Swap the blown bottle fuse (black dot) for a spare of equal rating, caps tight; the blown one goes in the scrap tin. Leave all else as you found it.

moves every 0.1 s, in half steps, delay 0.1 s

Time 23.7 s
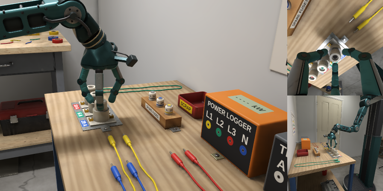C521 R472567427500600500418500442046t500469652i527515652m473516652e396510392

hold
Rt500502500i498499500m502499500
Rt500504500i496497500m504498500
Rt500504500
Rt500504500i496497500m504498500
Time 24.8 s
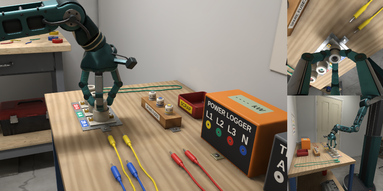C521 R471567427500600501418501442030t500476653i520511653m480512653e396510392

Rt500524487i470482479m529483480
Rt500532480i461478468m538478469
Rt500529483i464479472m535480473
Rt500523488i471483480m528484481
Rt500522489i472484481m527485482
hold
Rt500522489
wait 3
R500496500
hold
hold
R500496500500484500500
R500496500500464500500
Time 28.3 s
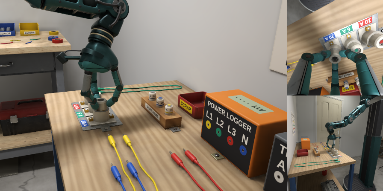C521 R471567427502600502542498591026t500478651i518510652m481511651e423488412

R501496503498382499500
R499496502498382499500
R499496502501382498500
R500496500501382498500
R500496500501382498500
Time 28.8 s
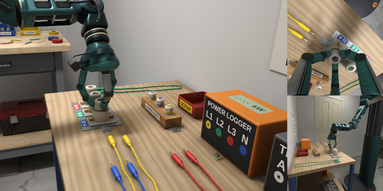C521 R471567427499600500443500582025t500478651i518510652m482511651e407502406

R500496500501384498500
R500496500501394498500
R500494500501408498500
R500494500501428498500
R500496500501450498500
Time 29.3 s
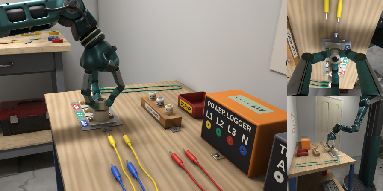C521 R471567427500600500400500501026t500478651i518510652m481511651e396510396

R500496500500474500500
R500496500500490500500
hold
hold
Rt500523488i470482479m529483480
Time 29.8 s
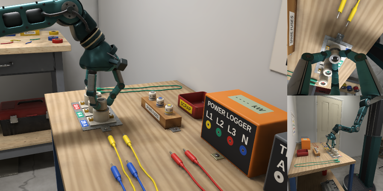C521 R471567427500600500403500477026t500478651i518510652m481511651e395510394

Rt500508497i489493495m511494495
Rt500499500i500500501m500500501
Rt500499500i501500500m499500500
Rt500499499i501501499m499501499
Rt500498500i501501499m499501499
Rt500495500i504503499m496502499
R498500499i505503499m496503500
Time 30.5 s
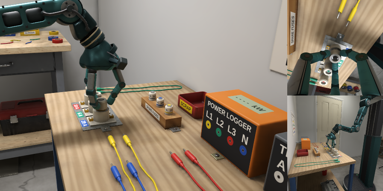C521 R471566427500600500403500477032t500476651i521512652m479512652e395510394

Ri504503500m496502501
Rt500498501
R498500499500502500500
R500496500500516500500
R500492500500534500500
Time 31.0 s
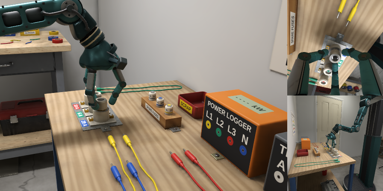C521 R471566427500600500403500478042t500470652i526515652m474515652e395510394

R499492502502558501500
R499498502501578503500
R501500503499598502500
R501500503498610499500
R501498503498616499500
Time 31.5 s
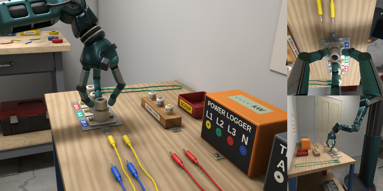C521 R471565427499600501405499532043t500470653i526515652m474515652e398508399

R502498501500618500500
R504498502500618500500
R502500501500618500500
R502500501502618501500
R500500500503616499500
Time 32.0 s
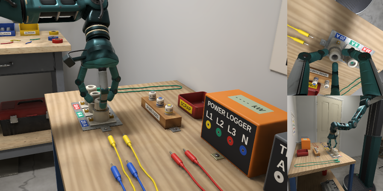C521 R471565428500600501479500598043t500470653i526515652m474515652e413497409

R501498498503616499500
R501498498503618499500
R503498497502618501500
R502500496502618501500
R502500496504618502500
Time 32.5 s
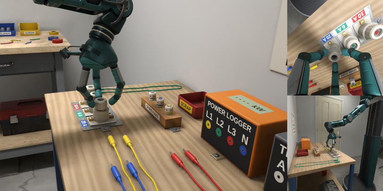C521 R472565428503600501574497568043t500470653i526515652m474515652e428483411

R499500497503618503500
R501498498503616503500
R499500497501616503500
R499502497501618503500
R498502499501618503500
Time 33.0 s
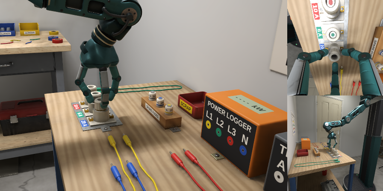C521 R472565427502600500596498471043t500470653i526515652m474515652e428488401

R498500499501618503500
R498500499501618503500
R498500499502616501500
R496500498500618500500
R496500498500616500500
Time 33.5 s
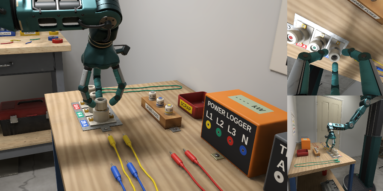C521 R472565427500600500523500403043t500470653i526515652m474515652e413502393

R497500501500616500500
R497500501501606498500
R498500504501592498500
R499506502500570500500
R499510502500550500500
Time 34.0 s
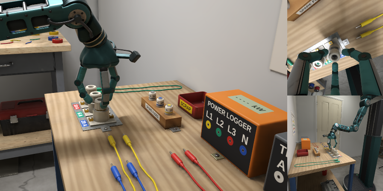C521 R471565427500600500434500425043t500470653i526515652m474515652e398510391

R500508500500528500500
R500504500
hold
Rt500503500i498499500m502499500
Rt500506500i496498500m504497500
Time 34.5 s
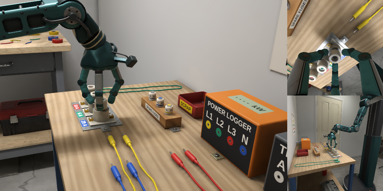C521 R471566427500600500418500443043t500470653i526515652m474515652e396510392

hold
Rt500506500i496498500m504497500
Rt500506500i496498500m504497500
Rt500500499i496498500m504497500
Ri496498500m501500500
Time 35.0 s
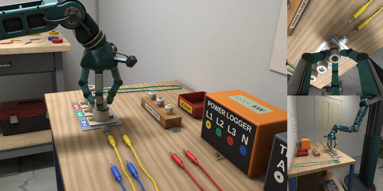C521 R471566427500600500418500442031t500477653i521512652m479512653e396510392

Rt500506498i497498499m505497498
Rt500512497i491495496m510494495
Rt500514496i490494495m512493494
R500500500500498500500i489493494m513492493
R498500499500484500500t500511495m512493494
R498500499500466500500i490494495
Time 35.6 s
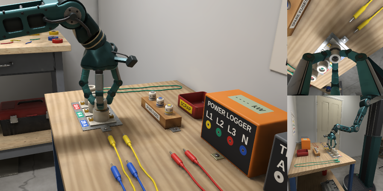C521 R471566427500600500419500442028t500478653i519511652m480511652e396510392

R498500499500442500500i490494495
R499500497500422500500t500512495i488493494m513492494
R499500497500402500500t500514495i487492493m514491493
R501500498499390502500t500515494i485491492m516490492
R501500498499382502500m516490492
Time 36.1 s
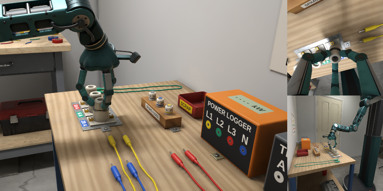C521 R471567427500600500461500408028t500478653i519511652m481511652e401508391

R501500498500380500500m516490492
R501498498500382500500m516490492
R503498499500382500500
R503498499498382499500
R503498499499382497500
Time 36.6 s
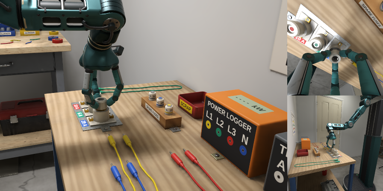C521 R471566427501600500559500419027t500478653i519511652m481511652e419497395

R503498499500382496500
R503498499498382495500
R502498501495382496500
R502498501495380496500
R504498502496380498500
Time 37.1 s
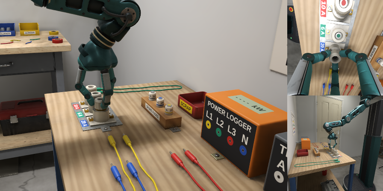C521 R471566427503600502599497510027t500478653i519511652m481511652e430484405

R504498502494382498500
R503498503494382498500
R501500503496382498500i485490492m516490492
R501500503498382499500i485491492m516489492
R501500503498380499500i485491492m516489492
